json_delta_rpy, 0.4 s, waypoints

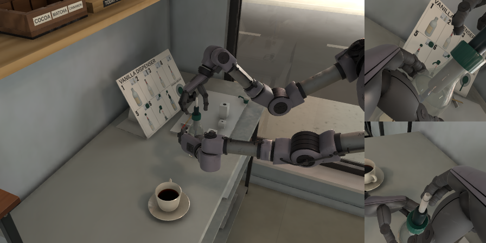R 651 -191 1007, -15 34 -93, 98 19 -9, 61, tips 15 9 125, 24 85 125, 5 84 125, -11 40 66, -27 38 59. L 650 -189 895, -27 -93 -26, -96 28 0, 71, tips 15 -4 124, 24 -89 125, 5 -90 125, -15 -91 122, -37 -89 109. Base. Camera 694 895 1694, 1 -82 -57, -100 -1 0

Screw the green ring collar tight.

{"right": {"position": {"x": -0.2, "y": -0.7, "z": 3.0}, "rotation": {"roll": 0.5, "pitch": -1.0, "yaw": 4.5}, "thumb": {"thumb_x": 0.1, "thumb_y": 0.1, "thumb_z": 0.0}, "index": {"index_x": 0.0, "index_y": -0.7, "index_z": -0.1}, "middle": {"middle_x": 0.0, "middle_y": 0.3, "middle_z": 0.1}, "ring": {"ring_x": -0.2, "ring_y": -0.1, "ring_z": 0.3}, "little": {"little_x": -0.3, "little_y": -0.1, "little_z": 0.4}}, "left": {"position": {"x": 0.3, "y": -0.2, "z": -0.6}, "rotation": {"roll": -0.1, "pitch": -0.3, "yaw": -0.3}, "grip": 0.73, "thumb": {"thumb_x": -0.1, "thumb_y": 0.2, "thumb_z": 0.0}, "index": {"index_x": 0.0, "index_y": -0.5, "index_z": 0.0}, "middle": {"middle_x": 0.0, "middle_y": 0.3, "middle_z": 0.0}, "ring": {"ring_x": -0.1, "ring_y": 1.4, "ring_z": 0.0}, "little": {"little_x": 0.2, "little_y": -0.2, "little_z": 0.2}}, "base": {"forward": 0.5, "left": 0.4, "turn_left": 0.0}}
